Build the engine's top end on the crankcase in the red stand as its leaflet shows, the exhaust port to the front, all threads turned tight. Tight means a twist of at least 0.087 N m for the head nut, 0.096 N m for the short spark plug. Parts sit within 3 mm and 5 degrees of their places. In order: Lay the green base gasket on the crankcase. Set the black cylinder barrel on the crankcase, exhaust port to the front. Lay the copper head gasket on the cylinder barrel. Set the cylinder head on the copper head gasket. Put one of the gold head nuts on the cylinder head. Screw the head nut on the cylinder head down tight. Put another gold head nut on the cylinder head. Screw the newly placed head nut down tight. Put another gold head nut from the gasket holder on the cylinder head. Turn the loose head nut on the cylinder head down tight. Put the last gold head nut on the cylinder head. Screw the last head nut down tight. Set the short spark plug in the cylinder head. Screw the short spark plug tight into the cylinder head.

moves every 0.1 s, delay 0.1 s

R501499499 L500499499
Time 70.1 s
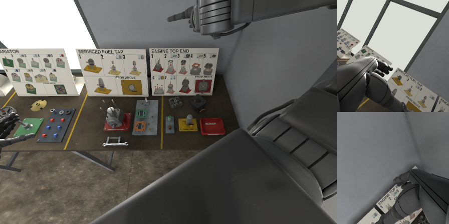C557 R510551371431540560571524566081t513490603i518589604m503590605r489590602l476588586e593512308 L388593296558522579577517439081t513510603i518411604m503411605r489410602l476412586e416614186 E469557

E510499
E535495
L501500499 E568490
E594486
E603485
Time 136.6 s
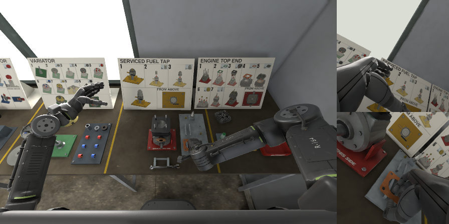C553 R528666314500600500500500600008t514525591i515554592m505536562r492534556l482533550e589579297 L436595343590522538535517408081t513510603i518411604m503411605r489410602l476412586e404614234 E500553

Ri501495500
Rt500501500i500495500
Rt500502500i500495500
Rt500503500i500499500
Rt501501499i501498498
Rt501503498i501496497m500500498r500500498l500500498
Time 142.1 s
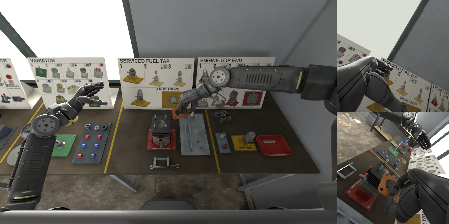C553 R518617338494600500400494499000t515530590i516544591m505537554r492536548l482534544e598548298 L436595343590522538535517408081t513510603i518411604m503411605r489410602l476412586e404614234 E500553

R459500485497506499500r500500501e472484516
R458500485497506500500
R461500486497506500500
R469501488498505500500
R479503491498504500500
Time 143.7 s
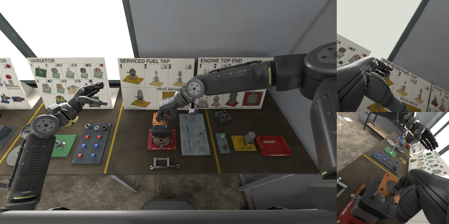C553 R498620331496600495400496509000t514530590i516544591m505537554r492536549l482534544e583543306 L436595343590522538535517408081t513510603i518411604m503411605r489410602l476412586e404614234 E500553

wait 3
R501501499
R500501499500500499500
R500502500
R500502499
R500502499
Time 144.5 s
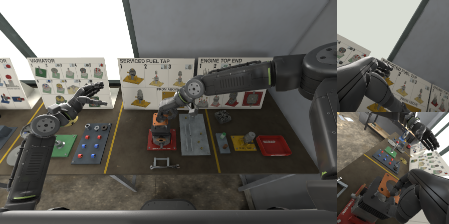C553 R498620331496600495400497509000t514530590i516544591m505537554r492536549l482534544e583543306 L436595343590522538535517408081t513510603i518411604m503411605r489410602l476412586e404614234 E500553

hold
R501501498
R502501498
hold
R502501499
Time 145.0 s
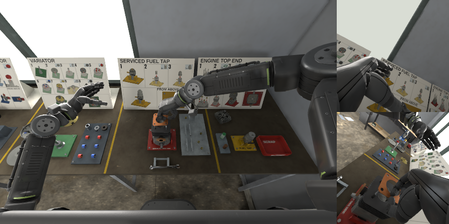C553 R498621331497600495400497509000t514530590i516544591m505537554r492536549l482534544e582543306 L436595343590522538535517408081t513510603i518411604m503411605r489410602l476412586e404614234 E500553

R501501500
hold
R500500500
R499500499
hold
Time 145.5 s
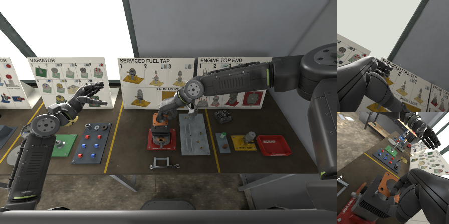C553 R498622331497600495400497509000t514530590i516544591m505537554r492536549l482534544e582544306 L436595343590522538535517408081t513510603i518411604m503411605r489410602l476412586e404614234 E500553

R500501498
hold
R501501498
R501501498500500501500
R502501498
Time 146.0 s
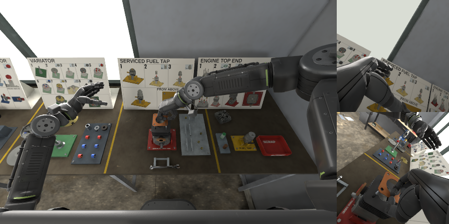C553 R498622331497600495400497509000t515530590i516544591m505537554r492536549l482534544e582544306 L436595343590522538535517408081t513510603i518411604m503411605r489410602l476412586e404614234 E500553

R502501499500500502500
R502501500500500502500
R501501500500500503500
R501501500500500503500
R501501499500500503500
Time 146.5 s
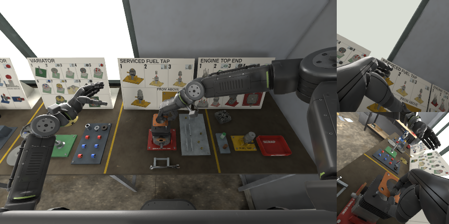C553 R498623331494600495401495508000t515530590i516544591m505537554r492536549l482534544e584546306 L436595343590522538535517408081t513510603i518411604m503411605r489410602l476412586e404614234 E500553

R500502499500500503500
R500501499500500503500
R500502499500500503500
hold
hold
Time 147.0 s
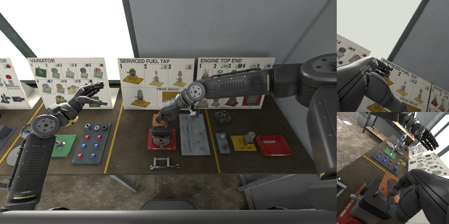C553 R498623331491599494401491508000t515530590i516544591m505537554r492536549l482534544e585549305 L436595343590522538535517408081t513510603i518411604m503411605r489410602l476412586e404614234 E500553

hold
hold
Ri500498499m500500501r500499501l501500501
Rt500499500i499503500m500499504r500498502l500500501
Rt500496501i499509501m500498504r499500503l500499505
Rt500494501i499511501m500498504r500500504l500499503
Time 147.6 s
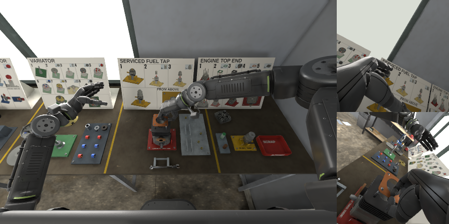C553 R498624331490599494401490508000t515529590i516545590m506536558r492534551l482534546e585550305 L436594343590522538535517408081t513510603i518411604m503411605r489410602l476412586e404614234 E500553

R500499499i498511502m500499503r500500503l500500503
Ri498509501m500501504
Ri499502500r500500502l500500501
Ri500499500
R501495499r500500501e499494500
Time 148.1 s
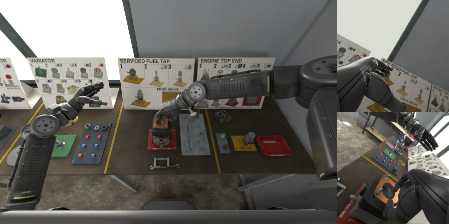C553 R498624331490599494401490508010t514524591i514556592m506536562r492535555l482534549e586549305 L436595343590522538535517408081t513510603i518411604m503411605r489410602l476412586e404614234 E500553

R501486499r500499501l501500501
R501479499
R501476498
R500479498l500499500
hold
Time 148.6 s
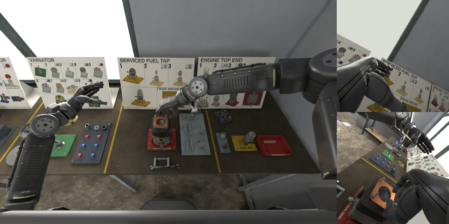C553 R498617331490599495401490509009t514524591i514555592m506536562r492534556l482533550e586545304 L436594343590522538535517408081t513510603i518411604m503411605r489410602l476412586e404614234 E500553

R501493499
hold
hold
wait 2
Rt500498503i500503504m499500503
Rt500489511i498514512m499504519r500498510l501499503
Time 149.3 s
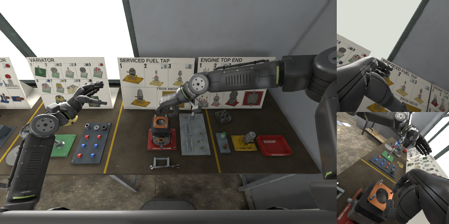C553 R498615331490599494401490508009t514524591i514555592m506536563r492534556l482533550e587543304 L436594343590522538535517408081t513510603i518411604m503411605r489410602l476412586e404614234 E500553

Rt499476514i500525513m498524537r498508532l501501522
Rt500471509i502526507m498544537r497539545l497520539
Rt499477502i505519500m499544522r496554534l493549533
Rm501531506r498546513l493549515
Rt499495499m500515500r501521500l497531499
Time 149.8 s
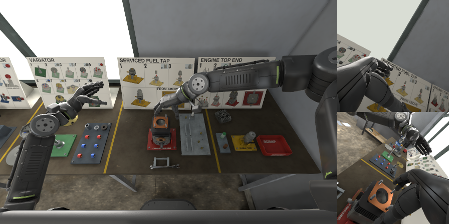C553 R498615331490599494401490508081t514491604i517588604m503583606r488581604l477573591e587543304 L436594343590522538535517408081t513510603i518411604m503411605r489410602l476412586e404614234 E500553

Rr502509498l500513495
R502499500500501500500l501507497
R514498504500504500500l500505497
R528497509500509499500r500501500l500502499
R546498515500513499500l500501500e529493483
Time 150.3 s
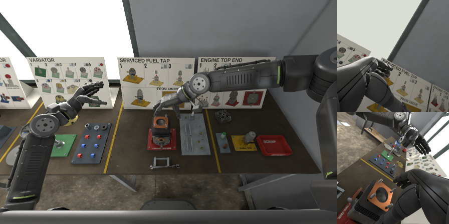C553 R500615332490599495401490510081t513489603i518589604m503589606r490590602l476587586e587543304 L436594343590522538535517408081t513510603i518411604m503411605r489410602l476412586e404614234 E500553

R558499519500515499500
R565502522500515499500
R566506523500515498500
R560508521500517498500e527502479
R553510519500519497500l500501499
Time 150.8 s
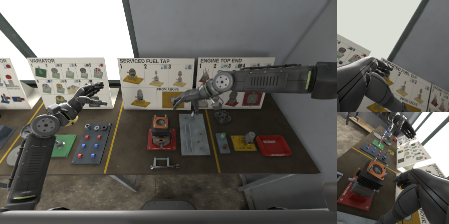C553 R523617341490599497405492531081t513489603i518589604m503590606r490590602l477587586e602544294 L436594343590522538535517408081t513510603i518411604m503411605r489410602l476412586e404614234 E500553

R553512518500521497500
R557515520500521497500e521509481
R562517522500521497500e521513480
R565519523500520497500e518513482
R566519523500520497500
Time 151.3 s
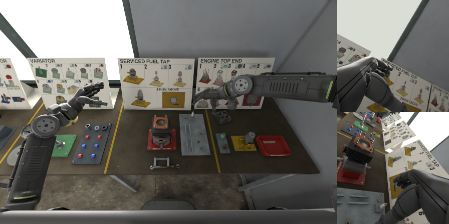C553 R545622349493600498417495556081t513489603i518589604m503590606r490590602l477585587e610546287 L436595343590522538535517408081t513510603i518411604m503411605r489410602l476412586e404614234 E500553

R566519523500520497500
R566519523500521497500
R566519523500521497500
R565518523500521497500e504511495
R562518522500521497500e501511498
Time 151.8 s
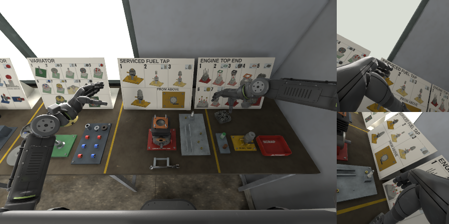C553 R568629358495600499433497574081t513489603i518589604m503590606r490590602l477585587e613550283 L436594343590522538535517408081t513510603i518411604m503411605r489410602l476412586e404614234 E500553

R555520520500521497500e498511502
R546525517500520497500e495513505
R534537512501519498500
R524549508501517498500
R513553504501516498500
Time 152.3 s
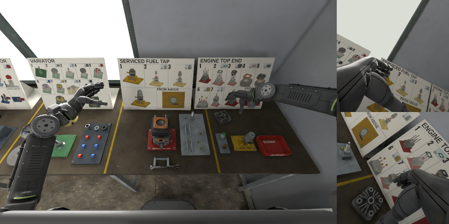C553 R587639365498600499455499589081t513489603i518589604m503590606r490590602l477585587e613555283 L436595343590522538535517408081t513510603i518411604m503411605r489410602l476412586e404614234 E500553

R506548502500513498500
R501533501501509498500
hold
hold
hold
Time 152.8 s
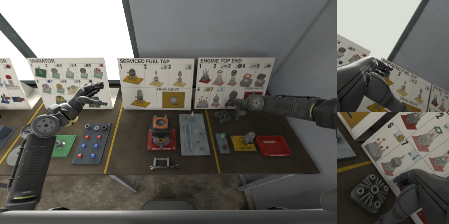C553 R589654366500600500467500595081t513489603i518589604m503590606r490590602l477585587e608562288 L436595343590522538535517408081t513510603i518411604m503411605r489410602l476412586e404614233 E500553

R499500499
hold
hold
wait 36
R488504499e494501506
R477509500499500500500e488503511
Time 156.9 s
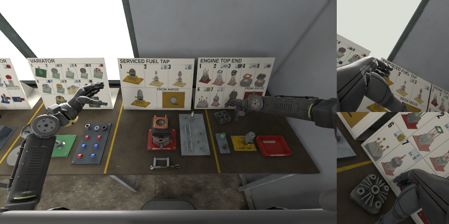C553 R589654366500600500468500595081t513489603i518589604m503590606r490590602l477585587e607562288 L436595343590522538535517408081t513510603i518411604m503411605r489410602l476412586e404614234 E500553

R471514501e484506514
R473516501e484510513
R482518500e488516507
R490519499e491519503
R496521499
